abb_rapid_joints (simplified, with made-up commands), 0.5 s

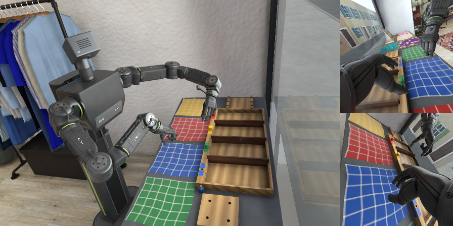R joints 60 21 -79 116 45 -69 32, 396 89 124, 0 0 -100, 50 87 0, 27, tips 13 19 104, 20 59 105, 5 59 105, -8 33 55, -18 33 50. L joints 71 63 -79 77 138 -69 -53, 509 278 176, -28 -39 -88, -53 83 -20, 62, tips 13 -5 106, 20 -79 107, 5 -79 105, -8 -34 55, -18 -33 49. Torso joints 740. Base. Camera 991 -697 844, -50 71 -49, 85 50 -15
T_ROB_R: MoveAbsJ [60.2,20.6,-79.4,116.0,45.3,-69.2,32.1], v10, fine, tool0;
T_ROB_R: g_MoveTo 27.1;
T_ROB_R: Set_thumb [12.6,19.2,104.4];
T_ROB_R: Set_index [20.0,59.1,105.3];
T_ROB_R: Set_middle [5.0,58.7,104.9];
T_ROB_R: Set_ring [-8.5,33.4,55.1];
T_ROB_R: Set_little [-17.8,33.2,49.8];
T_ROB_L: MoveAbsJ [71.0,62.9,-79.4,77.0,138.2,-68.7,-52.7], v10, fine, tool0;
T_ROB_L: g_MoveTo 62.0;
T_ROB_L: Set_thumb [12.8,-4.5,105.9];
T_ROB_L: Set_index [19.7,-79.0,106.5];
T_ROB_L: Set_middle [5.1,-79.3,105.3];
T_ROB_L: Set_ring [-8.5,-33.8,54.5];
T_ROB_L: Set_little [-18.3,-32.7,49.3];
Set_torso [740.5];
Set_base [0.0,0.0,0.0];

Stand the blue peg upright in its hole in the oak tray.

T_ROB_R: MoveAbsJ [60.4,24.8,-76.2,111.3,42.3,-70.2,38.6], v150, fine, tool0;
T_ROB_R: g_MoveTo 26.4;
T_ROB_R: Set_thumb [12.6,20.2,104.4];
T_ROB_R: Set_index [20.1,59.0,105.3];
T_ROB_R: Set_middle [5.0,58.6,104.9];
T_ROB_R: Set_ring [-8.5,33.4,54.8];
T_ROB_R: Set_little [-17.5,33.2,49.9];
T_ROB_L: MoveAbsJ [69.6,53.3,-80.3,61.7,150.3,-68.0,-44.3], v150, fine, tool0;
T_ROB_L: g_MoveTo 61.1;
T_ROB_L: Set_thumb [12.6,-0.8,104.3];
T_ROB_L: Set_index [19.8,-80.2,104.9];
T_ROB_L: Set_middle [5.1,-77.0,105.3];
T_ROB_L: Set_ring [-8.4,-33.7,56.2];
T_ROB_L: Set_little [-18.6,-32.7,50.0];
Set_base [0.1,0.1,0.0];
